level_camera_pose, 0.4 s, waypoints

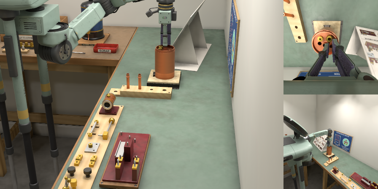R 99 602 1799, 1 100 1, 14 -1 99, 8. Camera 783, 0 43 90, 100 1 0
R525650700501600501514499599008

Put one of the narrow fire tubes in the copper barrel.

R525650700501600501514499599023
